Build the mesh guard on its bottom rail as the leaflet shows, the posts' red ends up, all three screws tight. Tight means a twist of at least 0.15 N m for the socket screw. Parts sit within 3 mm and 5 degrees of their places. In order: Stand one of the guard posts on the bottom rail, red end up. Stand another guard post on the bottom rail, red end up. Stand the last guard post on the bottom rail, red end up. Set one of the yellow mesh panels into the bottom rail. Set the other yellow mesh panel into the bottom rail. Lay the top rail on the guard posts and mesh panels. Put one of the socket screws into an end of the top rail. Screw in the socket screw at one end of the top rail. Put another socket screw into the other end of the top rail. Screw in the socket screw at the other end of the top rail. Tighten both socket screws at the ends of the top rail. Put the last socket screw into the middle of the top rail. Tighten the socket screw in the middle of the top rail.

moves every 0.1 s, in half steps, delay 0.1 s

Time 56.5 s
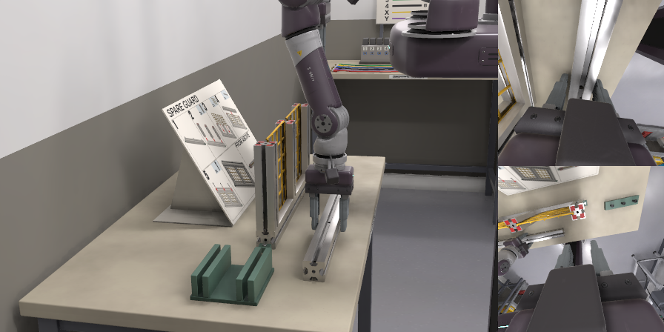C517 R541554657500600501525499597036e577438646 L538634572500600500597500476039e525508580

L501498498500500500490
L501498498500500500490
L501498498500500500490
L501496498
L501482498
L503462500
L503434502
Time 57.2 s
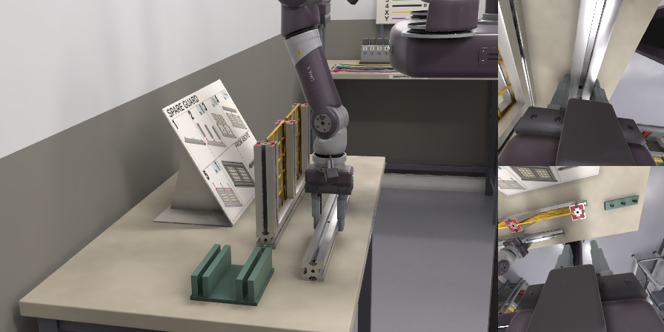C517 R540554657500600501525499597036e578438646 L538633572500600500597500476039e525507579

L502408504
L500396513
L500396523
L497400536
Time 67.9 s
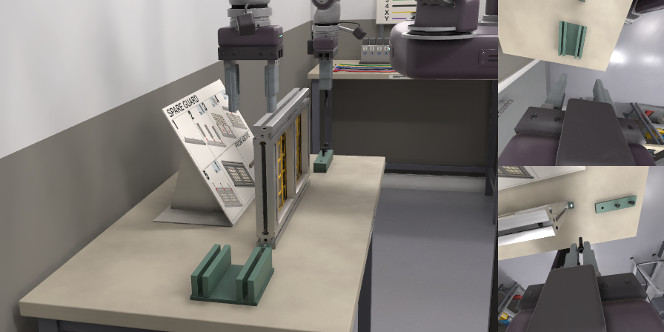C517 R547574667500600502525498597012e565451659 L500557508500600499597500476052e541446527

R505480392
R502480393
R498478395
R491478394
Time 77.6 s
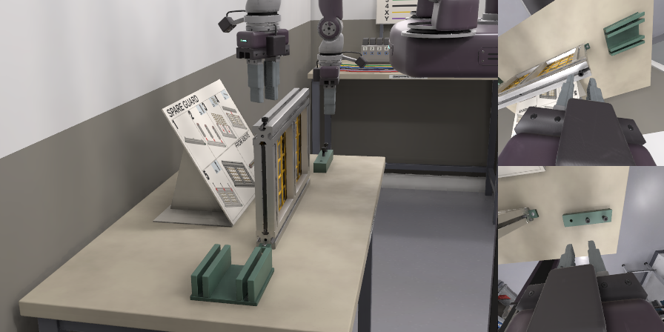C517 R553598701500600500517500599028e559471693 L505563562499600500426500433028e541445555

R498528584500498500500e522542537 Le494500501
R496548583e522562537
R494568556
R498562532
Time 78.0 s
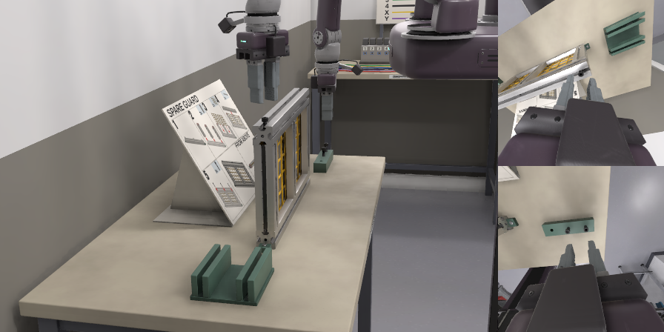C517 R553606717500600500516500599028e562480701 L505563562499600500426500433028e540445555

R501548508
R501528498
hold
hold
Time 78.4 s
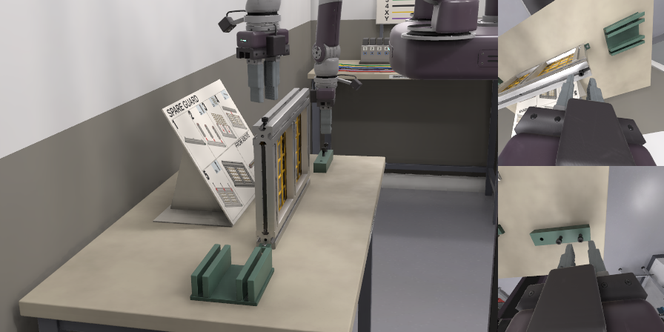C517 R553616719500600500516500599028e562491704 L505563562499600500426500433028e541445555

R501498498
hold
hold
R500498497
R499498494 L501500496
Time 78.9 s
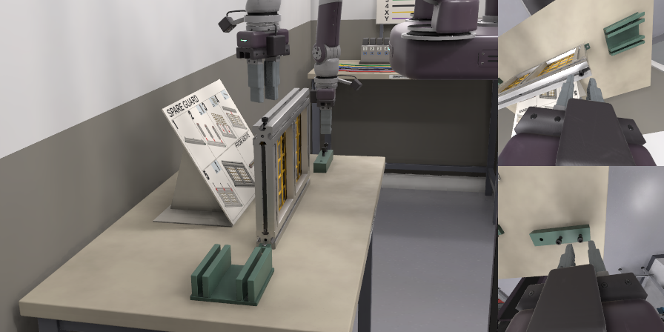C517 R553616719500600500516500599028e562491704 L505563562499600500426500433028e541445555

hold
hold
hold
R501508498 L502510497
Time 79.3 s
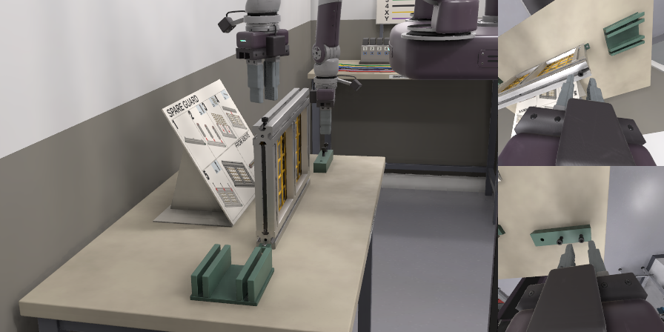C517 R552616719500600501516500599028e562491704 L505563562499600500426500433028e541445555

R501520498 L502522497
R501532498 L501534498
R500536500 L501538498
R501530498 L501532498
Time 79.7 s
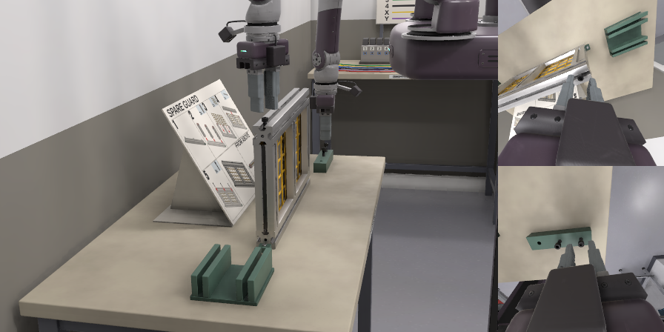C517 R552621719500600500516500599028e561495704 L505569562500600500426500433028e538448556

R502520497 L502522497
R502510497
L502502497
hold
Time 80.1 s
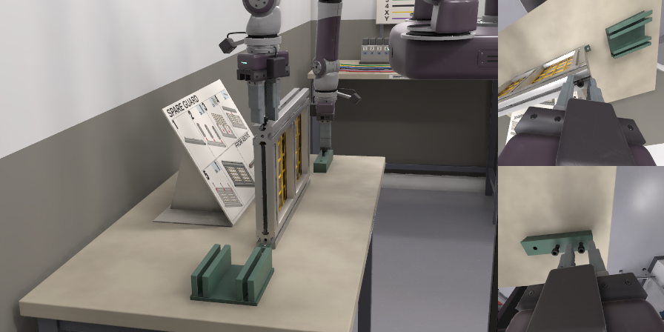C517 R552626719500600500516500599028e561500705 L505573562500600500426500433028e534452556

hold
R501498498500500500472 L501500498500544500472
L501500498500590500500
L502500497500606500500
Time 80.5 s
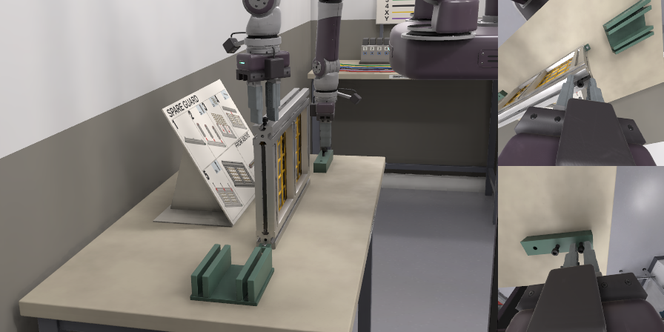C517 R552626719500600500516500599012e561501705 L505573562500600500413500451014e534452556

L502498497500608500500
L501498496500608500500
R501494498 L501498496500610500500
R501482498 L501498498500608500500
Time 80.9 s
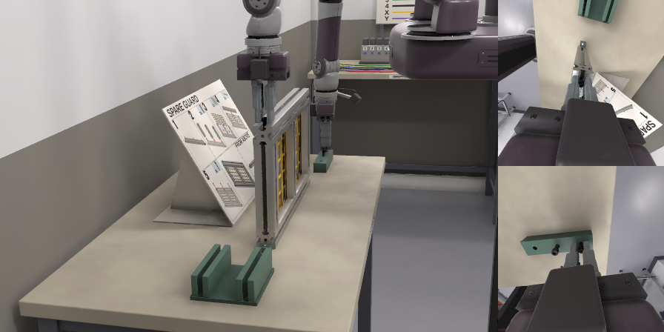C517 R552626719500600500516500599012e561501705 L505573562500600500405500532012e534452556

R501466498 L501498498500608500500
R501440496 L501498496500610500500
R502418494498496499500 L501498496500608500500
R499404489498490499500e503452492 L502498497500610500500e493498502
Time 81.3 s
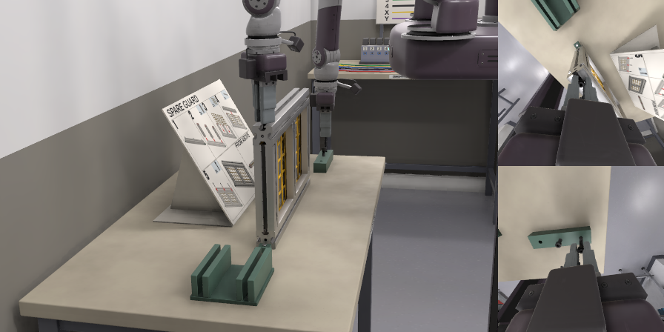C517 R552616719500600501516499599012e562493704 L505573562500600500459500591012e534452556

R495400481500482500500 L502498497500610500500
R490398470500468500500 L501498496500610500500
R488400460498454499500 L501498496499610502500
R482410448498442499500 L502498497499610502500
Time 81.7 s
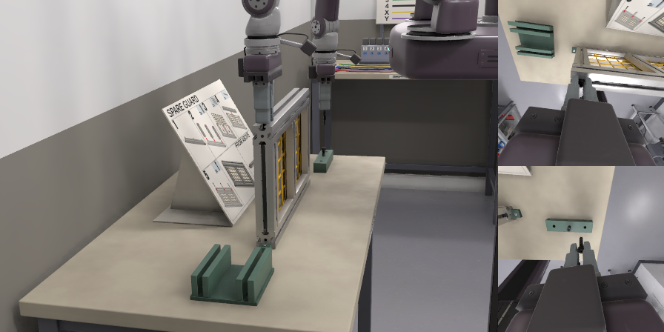C517 R551595714500600501497499600012e563473698 L505573562500600500540500591012e533452556

R478418437498430499500 L501498498500610500500
R475428428498420499500 L500498497500608500500
R473436421498412499500 L501498498500610500500
R471444420498408499500 L502498497500608500500
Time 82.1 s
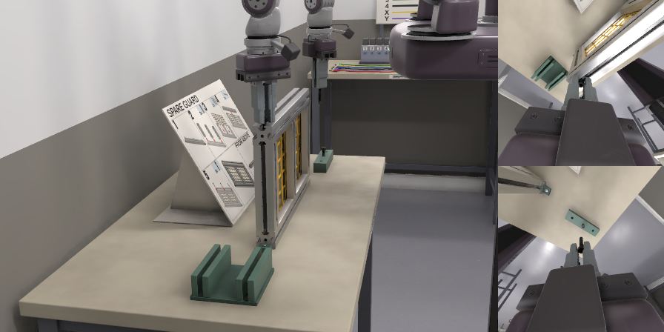C517 R545578700500600501445499584012e562457684 L505573562500600500595500532012e533452557

R471446420497406500500 L502498497500610500500
R471448417497404500500 L501498498500610500500
R472448418498406499500 L501498498502608501500
R472448418498406499500 L502498497502610501500
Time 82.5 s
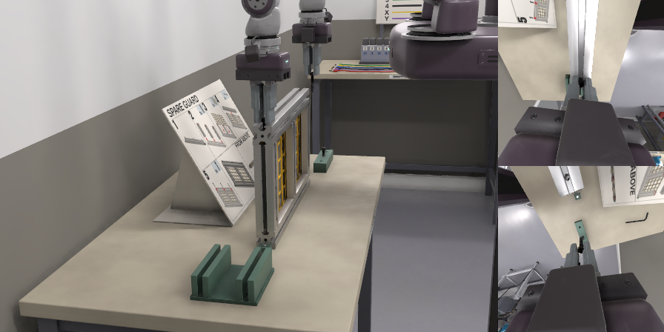C517 R539567683500600501404500528012e562446669 L505573562500600500587500451012e533452557

R471448417497406500500 L502498497499610502500
R473452421497412500500 L501498498499606502500
R477458429497420500500 L503498500500596500500
R482476445497438500500 L501498498500558500500
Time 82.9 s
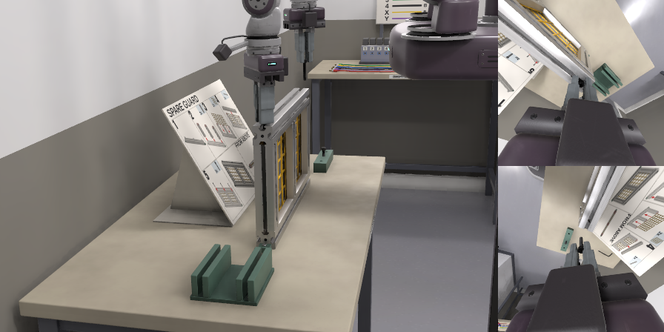C517 R532556666501600501407501462012e564439655 L505573562500600500524500403012e533452557

R487498462497456500500 L501498498500520500500
R493518479497476500500
R498526493500490500500
R501518498
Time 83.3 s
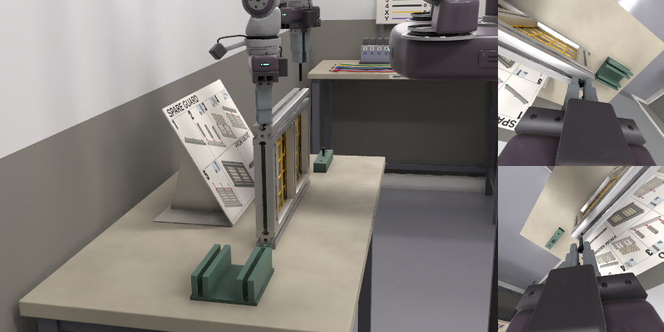C517 R530557659501600500422501438012e563439650 L505573562500600500507500400012e533452557

hold
hold
hold
R503498500
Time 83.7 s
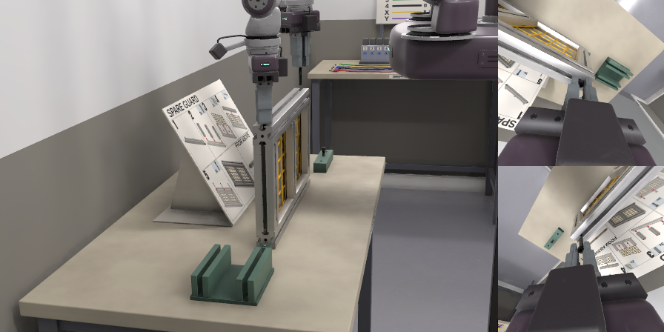C517 R530559659500600501422501438012e561440650 L505573562500600500508500400012e533452557

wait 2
R502498501
hold
R503498500
hold
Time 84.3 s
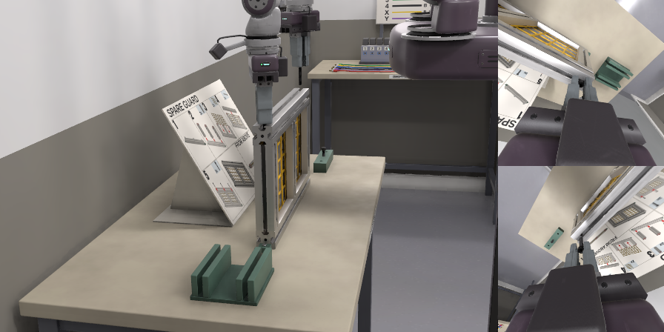C517 R530559660501600501422501438012e561440650 L505573562500600500508500400012e533452557

hold
R503502500
R503506500
R501508498
R500510500
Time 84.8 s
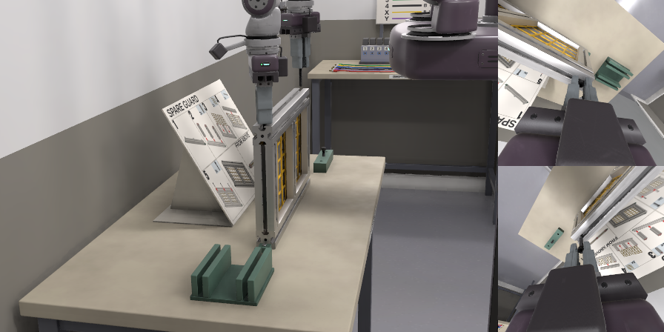C517 R530560660501600500422501438012e561441651 L505573562500600500508500400012e533452557

R502510501
R503510500
R501508498
R501508498
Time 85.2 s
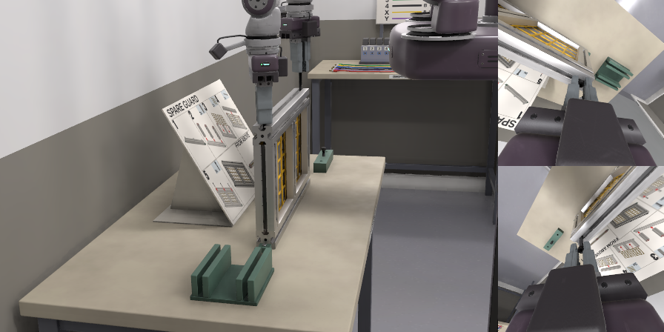C517 R530562660501600500422501438012e559442651 L505573562500600500508500400012e533452557

R503510500
R503510500
R503510500
R501510498
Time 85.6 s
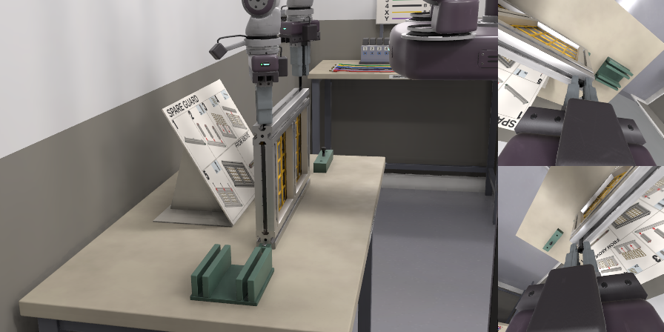C517 R530565660501600500422501438012e557444652 L505573562500600500508500400012e533452557

R501508498
R503508500
R503510500
R503510500
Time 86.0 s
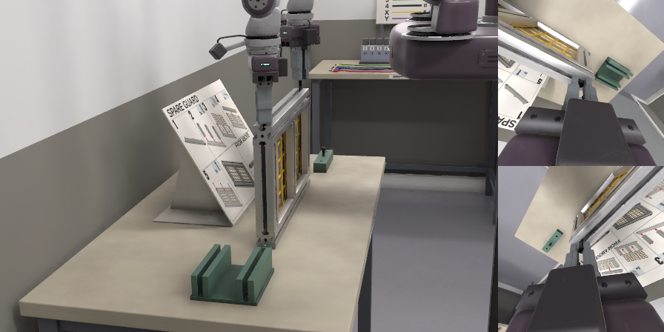C517 R530567660501600500422501438012e555445652 L505573562500600500508500400012e533452557

R503508500
R501508498
R501510498
R503510500
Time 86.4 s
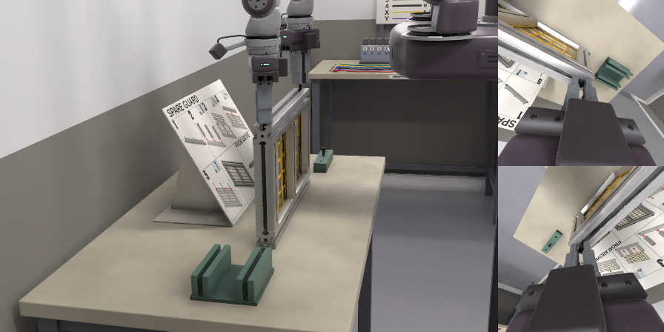C517 R529570660501600500422501438012e553447653 L505573562500600500508500400012e533452557

R503510500
R503508500
hold
R503498500
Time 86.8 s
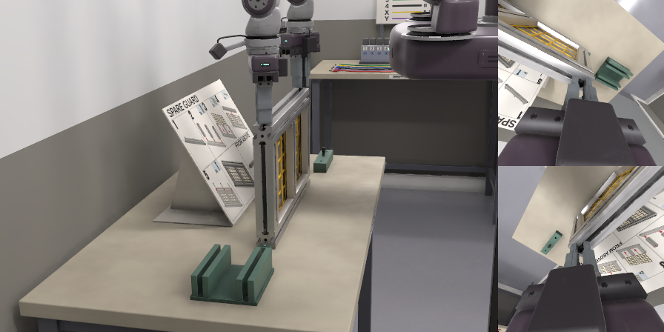C517 R530572660501600500422501438012e552449653 L505573562500600500508500400012e533452557

hold
hold
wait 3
R501498498500544500500 L503498500500452500510
R501498498502588501500 L503498500500406500509
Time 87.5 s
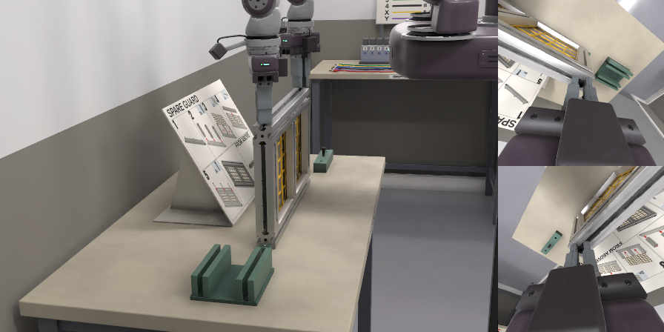C517 R530572660501600500419501441012e552449653 L505573562500600500512500401012e533452557

R503498500502606501500 L501498498500386500500
R503498500500608500500 L501498498500384500500
R503500500500610500500 L503498500500384500500
R503500500500610500500 L503498500500382500500
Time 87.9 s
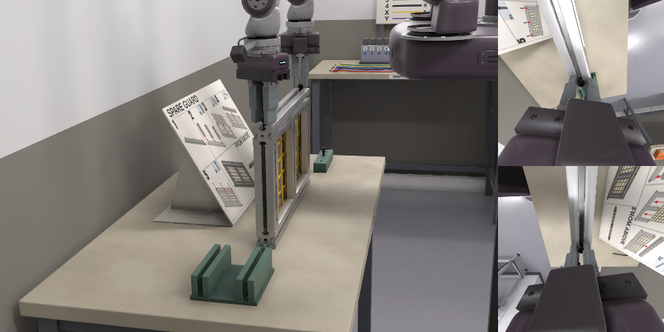C517 R530572660500600501401500517012e552449653 L505573562500600500583500444021e533452556

R503500500500610500500 L503498500500382500500
R503500500500608500500 L503500500500382500500
R503500500500608500500 L503500500500384500500
R503500500502610501500 L502498501500384500500
